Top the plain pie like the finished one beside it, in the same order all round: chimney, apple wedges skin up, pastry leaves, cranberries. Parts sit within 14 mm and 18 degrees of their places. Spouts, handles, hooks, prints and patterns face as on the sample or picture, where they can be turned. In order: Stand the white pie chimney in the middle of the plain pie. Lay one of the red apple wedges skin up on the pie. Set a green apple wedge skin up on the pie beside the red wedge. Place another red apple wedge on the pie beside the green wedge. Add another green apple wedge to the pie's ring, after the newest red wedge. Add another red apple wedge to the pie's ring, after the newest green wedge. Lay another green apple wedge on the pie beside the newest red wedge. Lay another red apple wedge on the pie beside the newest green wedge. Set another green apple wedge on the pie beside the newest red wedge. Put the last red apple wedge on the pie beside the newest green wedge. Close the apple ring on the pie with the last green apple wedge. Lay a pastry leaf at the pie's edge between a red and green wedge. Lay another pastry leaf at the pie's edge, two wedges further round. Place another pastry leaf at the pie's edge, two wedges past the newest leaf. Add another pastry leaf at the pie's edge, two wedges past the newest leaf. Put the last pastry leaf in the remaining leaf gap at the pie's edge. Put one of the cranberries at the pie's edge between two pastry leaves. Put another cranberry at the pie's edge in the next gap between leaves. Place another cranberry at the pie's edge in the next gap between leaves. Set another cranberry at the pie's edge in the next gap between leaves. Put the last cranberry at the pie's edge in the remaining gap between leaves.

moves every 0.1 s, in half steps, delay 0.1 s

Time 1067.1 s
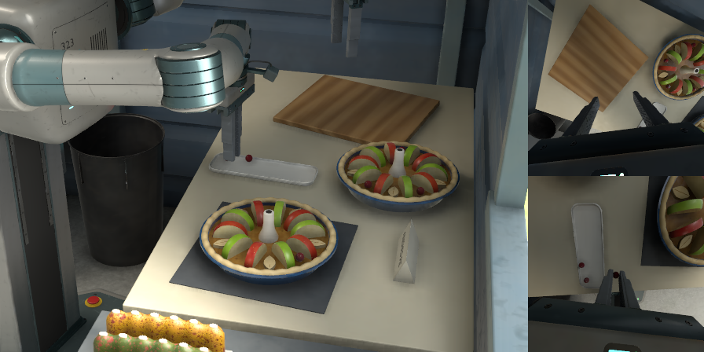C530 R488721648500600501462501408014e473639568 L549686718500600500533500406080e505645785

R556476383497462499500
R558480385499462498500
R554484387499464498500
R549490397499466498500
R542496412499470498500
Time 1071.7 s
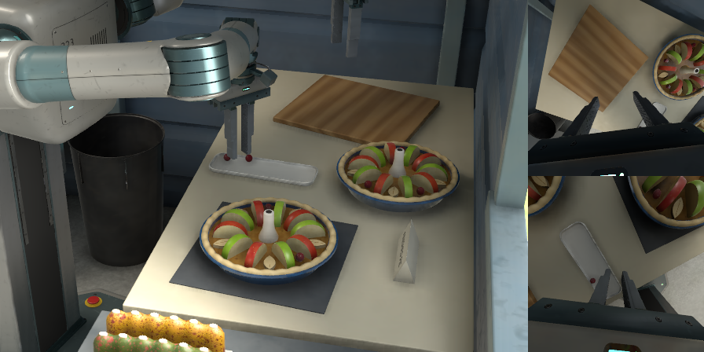C530 R490723657500600500419500442026e475637574 L549686718500600500533500406080e505645785

R473522571502546499500
R475522563502546499500
R478520553500546500500
R480518545500548500500
R484516534502548499500
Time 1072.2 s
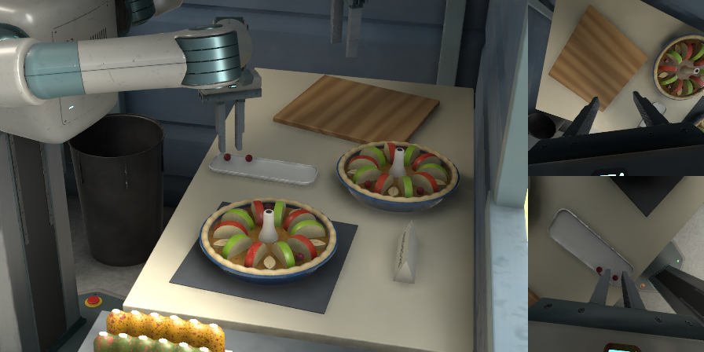C530 R484728672500600500404500473026e479639589 L549686718500600500533500406080e505645785

R488512522502544499500
R493508512502530499500
hold
hold
R497498499500502500500
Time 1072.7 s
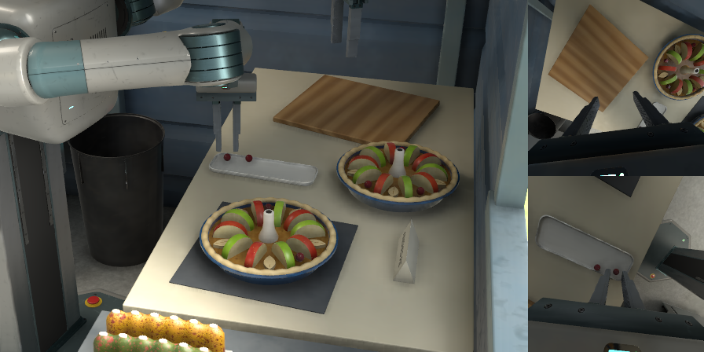C530 R483731676500600500400500497026e480640594 L549686718500600500533500406080e505645785

hold
hold
hold
R497510499
R496522498
R496528498
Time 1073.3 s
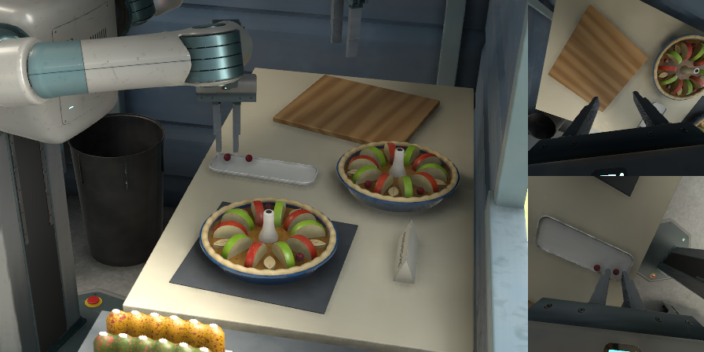C530 R483732676500600500400500498026e480640594 L549686718500600500533500406080e505645785

R497524499500500500497
R497518499500500500496
R497510499
R497504499500500500497
hold
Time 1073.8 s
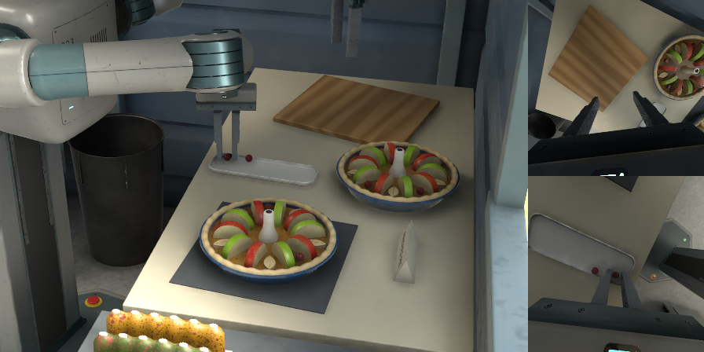C530 R483736676500600500400500498019e480643595 L549686718500600500533500406080e505645785

R497498499500500500497
hold
R497498499502500499497
hold
hold
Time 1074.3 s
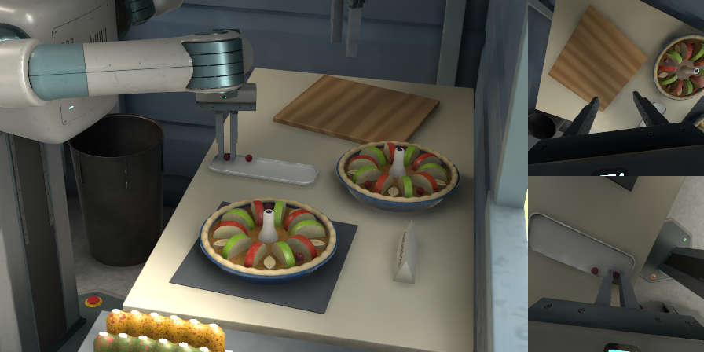C530 R483736676500600500400500498014e480643595 L549686718500600500533500406080e505645785

R499478498
R499456496
R499440477500500500497
R498440451500502500496
R499448419500504500508
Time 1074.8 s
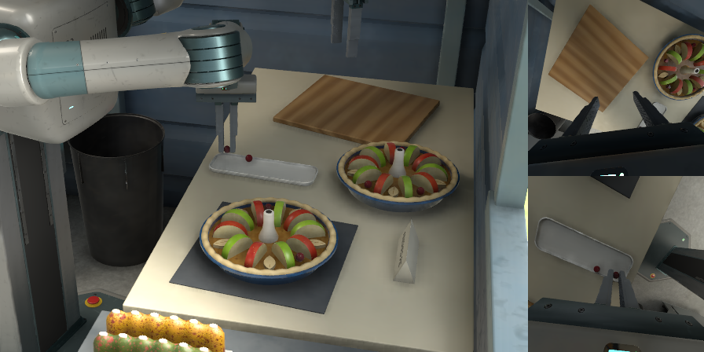C530 R483729674500600501400500498013e480640593 L549686718500600500533500406080e505645785

R499456395498508501500e472462404
R499466380498510501500
R499472376498512501500
R498478374500514500500
R499480373500516500500
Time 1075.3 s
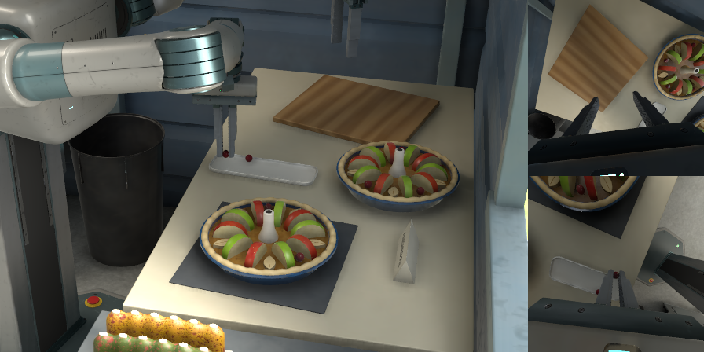C530 R483721650500600501400500505013e473632571 L549686718500600500533500406080e505645785

R498484371498516501500
R498486371498516501500
R499488373498516501500e431494397
R499488373497516499500
R499490376497516499500
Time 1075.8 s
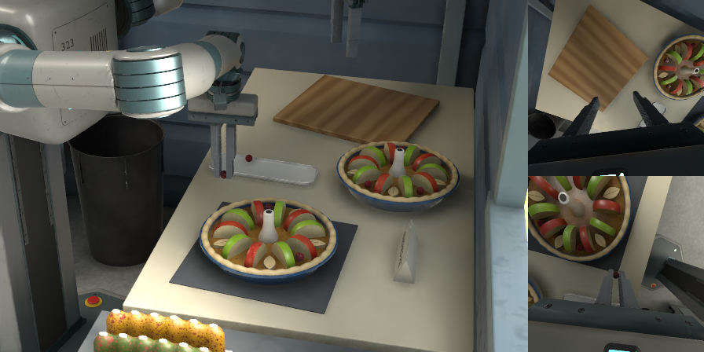C530 R484718623500600501401500517013e460631546 L549686718500600500533500406080e504645785

R498492379500514500500
R499496390500512500500
R500502406500510500500
R500510432497508499500e463510462
R499514455497506499500e477508477
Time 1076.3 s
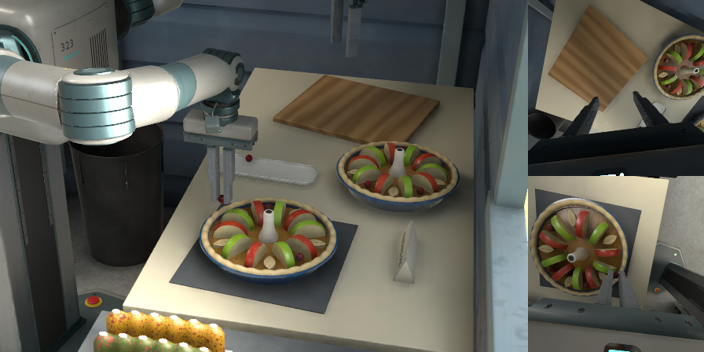C530 R484718599500600501404500526013e444632527 L549686718500600500533500406080e504645785

R499512477e491506489
R498506489500502500500e495502496
Re499502498
hold
hold
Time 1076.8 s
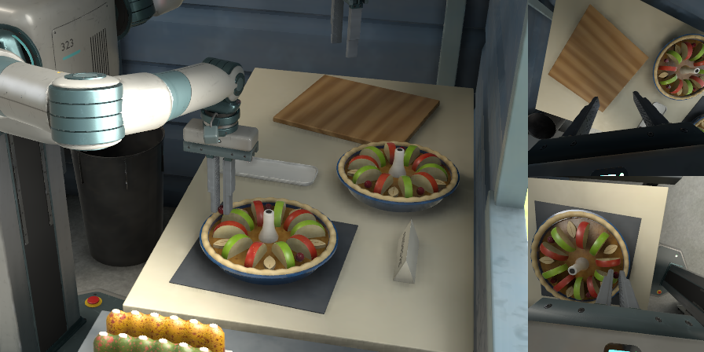C530 R484720595500600500404500528013e440633524 L549686718500600500533500406080e504645785

hold
hold
R491514504
R486530504
R494534502
R508528497
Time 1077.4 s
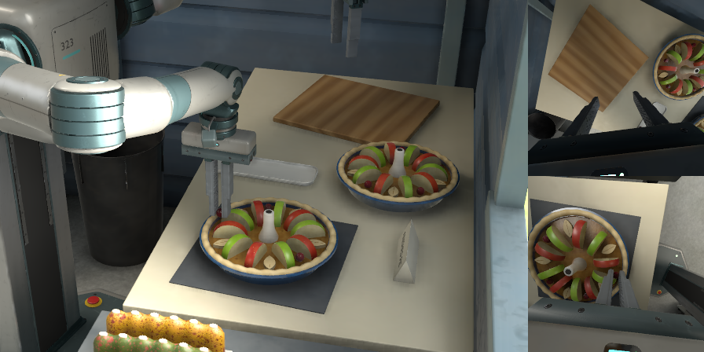C530 R483722595500600500404500529013e441634524 L549686718500600500533500406080e504645785

R511524495
R507522496
R501518497
R497512499
hold
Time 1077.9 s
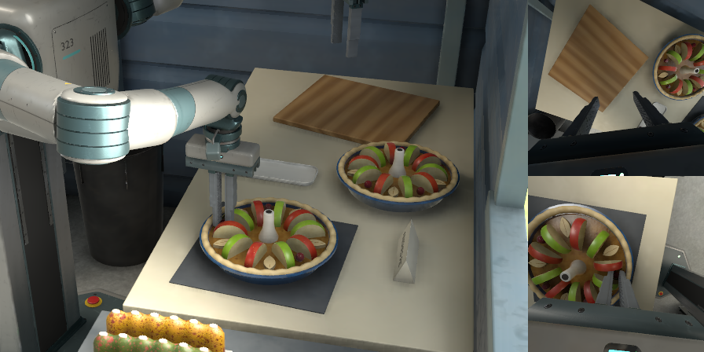C530 R485728595500600500404500529013e442638524 L549686718500600500533500406080e504645785

R497502499500500500510
R497500499500500500505
hold
hold
hold
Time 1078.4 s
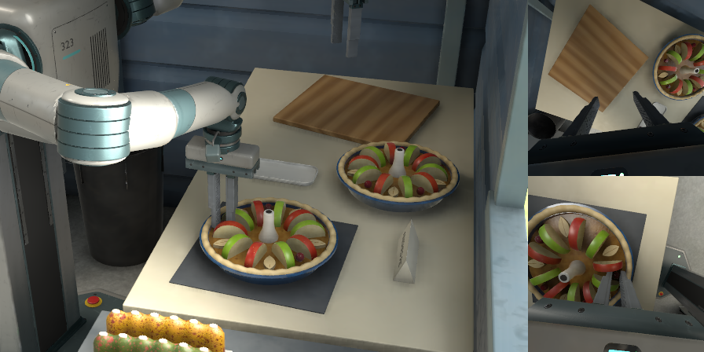C530 R485729595500600500404500529018e442639524 L549686718500600500533500406080e504645785

hold
R499482498
R499466498
R499448498
R498442504
R501448526e511464519
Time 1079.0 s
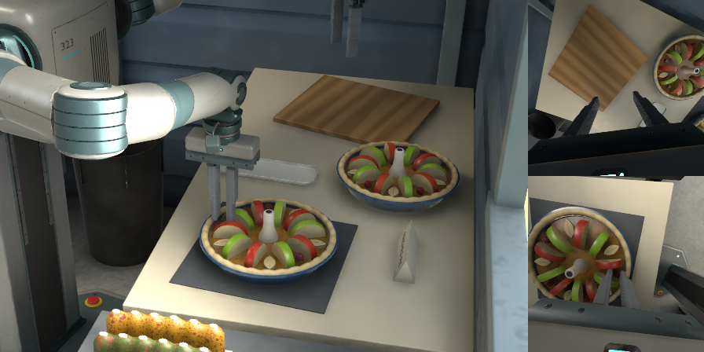C530 R485723595500600500404500529018e441636524 L549686718500600500533500406080e504645785

R505460554
R509480585
R512496608500500500508
R513508621
R513512624e583502599
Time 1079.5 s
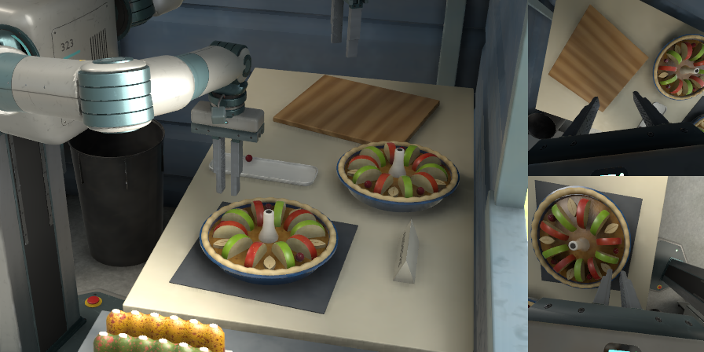C530 R487717610500600500404500529018e449631533 L549686718500600500533500406080e504645785

R513512624e577504600
R513512624e571504606
R513514624
R514514625
R514516625
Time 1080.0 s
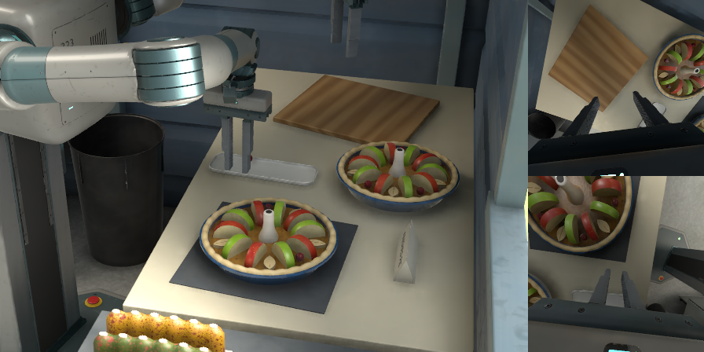C530 R491720637499600500404499529026e466631556 L549686718500600500533500406080e504645785

R513518624
R512524619
R512528612
R511532599
R510530583
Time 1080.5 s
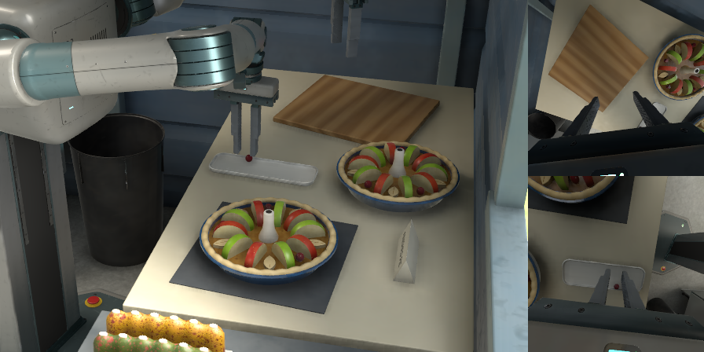C530 R494725661499600500404499529026e477636581 L549686718500600500533500406080e505645785

R505526562
R503520544
R501512523
R499504510
hold
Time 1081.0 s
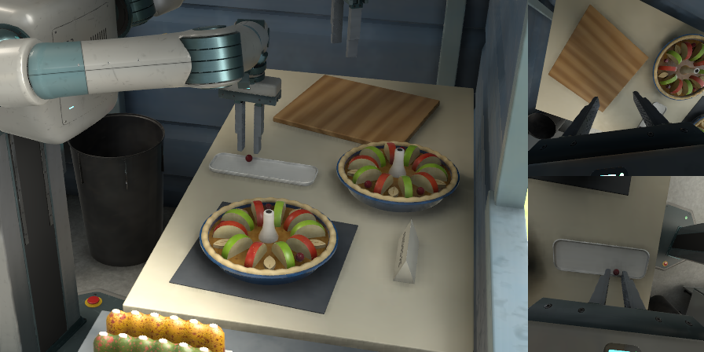C530 R495731675499600500404500529026e480641594 L549686718500600500533500406080e505645785

hold
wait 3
R497510499
R494520499
R494526499
R496522498500500500497e502508506
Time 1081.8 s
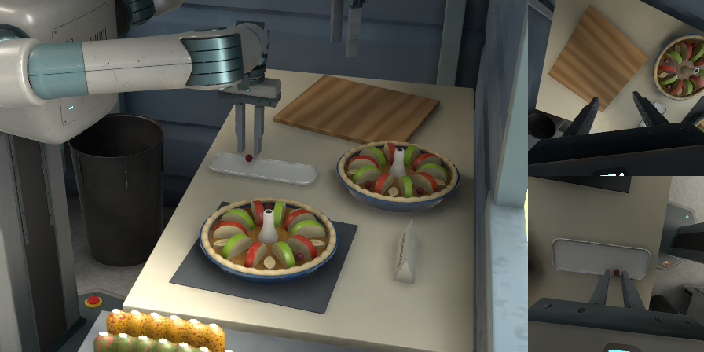C530 R495732675500600500404500529026e480642594 L549686718500600500533500406080e505645785

R497516499500500500496e502506506
hold
R497502499500500500497
hold
R499500498499500498497
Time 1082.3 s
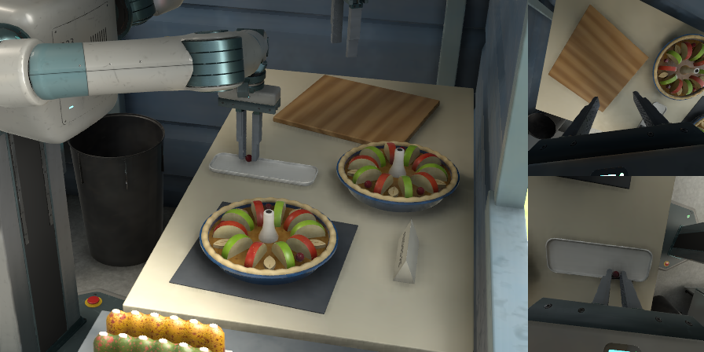C530 R495736675500600500404499529019e480643595 L549686718500600500533500406080e505645785

hold
R497498499500500500497
hold
hold
R497476499
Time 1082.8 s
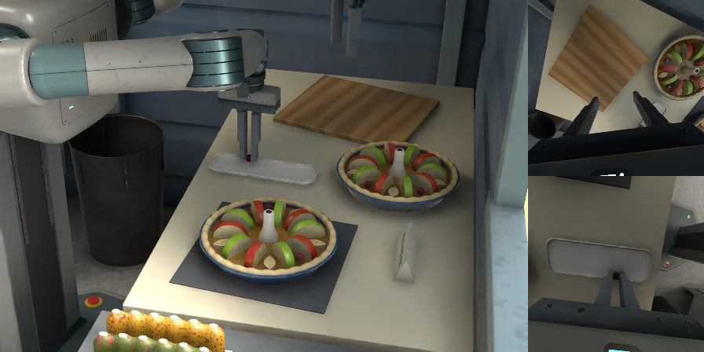C530 R495736675500600500404500529014e480643595 L549686718500600500533500406080e505645785

R497456495
R497440473502492499500
R496440447500484500500
R496446411500476500500
R495454388500472500500
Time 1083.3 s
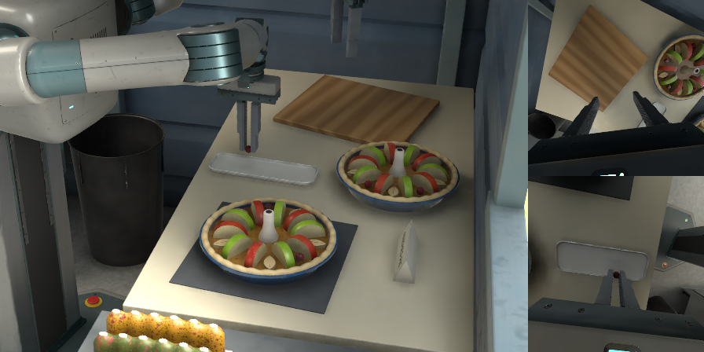C530 R495729673500600500404500526014e479638590 L549686718500600500533500406080e505645785

R495462374500468500500
R494468369500464500500
R493472367500460500500
R493474367498458501500
R493476367498456501500e441492390
